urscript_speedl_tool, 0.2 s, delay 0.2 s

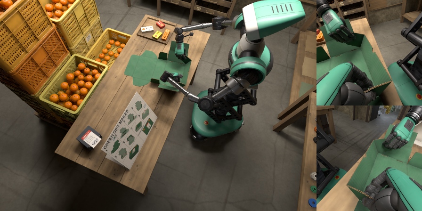R 232 1335 1130, 39 92 -2, -25 9 -97, 0, tips 16 39 124, 21 51 125, 5 50 124, -13 48 121, -28 49 109. L 169 1338 878, 36 91 -18, -25 -9 -96, 0, tips 16 -39 124, 20 -51 124, 3 -51 124, -13 -50 121, -28 -50 109. Base. Camera 1409, 1 89 46, 100 -1 0

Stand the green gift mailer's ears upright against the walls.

speedl(in_tool([0.050, -0.002, -0.001, -0.02, -0.70, 0.09]), a=5) # right
rq_move(255) # right
set_thumb([0.000, 0.000, 0.000]) # right
set_index([0.000, 0.000, 0.000]) # right
set_middle([0.000, 0.000, 0.000]) # right
set_ring([0.000, 0.000, 0.000]) # right
set_little([0.000, 0.000, 0.000]) # right
speedl(in_tool([0.046, 0.003, 0.001, 0.03, -0.68, -0.06]), a=5) # left
rq_move(253) # left
set_thumb([0.000, 0.000, 0.000]) # left
set_index([0.000, 0.000, 0.000]) # left
set_middle([0.000, 0.000, 0.000]) # left
set_ring([0.000, 0.000, 0.000]) # left
set_little([0.000, 0.000, 0.000]) # left
set_base([0.000, 0.000, 0.00])
